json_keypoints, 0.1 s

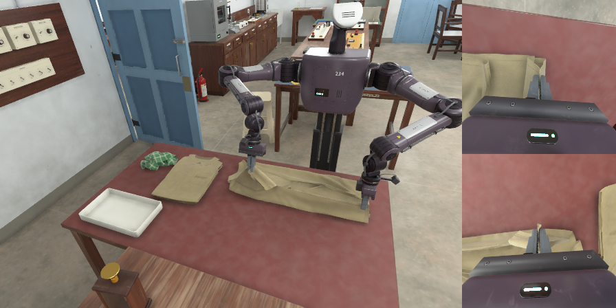R 529 -251 196, 29 1 -96, 1 -100 -1, 4. L 467 229 75, 12 0 -99, 99 4 12, 2. Base. Camera 1441 124 932, -74 -38 -55, -41 91 -7
{"right": {"points": [493.6, -251.9, 310.4, 528.7, -238.7, 195.7, 528.8, -262.7, 195.5]}, "left": {"points": [452.1, 228.6, 194.2, 477.9, 229.2, 76.5, 455.7, 228.4, 73.8]}, "base": [0.0, 0.0, 0.000]}

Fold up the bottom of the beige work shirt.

{"right": {"points": [515.6, -251.9, 294.6, 552.6, -240.7, 180.5, 552.7, -260.7, 180.3]}, "left": {"points": [464.1, 228.8, 192.4, 486.2, 229.3, 74.0, 465.9, 228.5, 72.0]}, "base": [0.0, -0.1, 0.000]}
